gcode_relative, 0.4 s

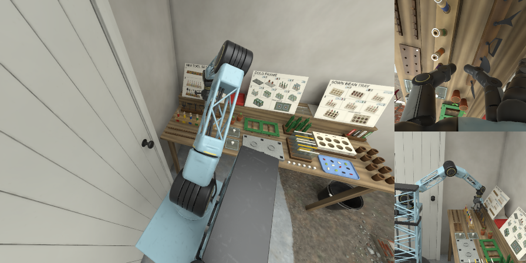R 317 -709 152, 0 5 -100, 37 -93 -4, 16, tips 0 -21 176, 30 125 157, 0 18 178, -30 124 157. Base. Head -63 49. Camera -24 133 873, 30 -59 -75, -89 -45 0

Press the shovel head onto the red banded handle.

G91 G1 X3.4 Y-15.0 Z3.2 A0.2 B-2.1 C37.5 S16.0
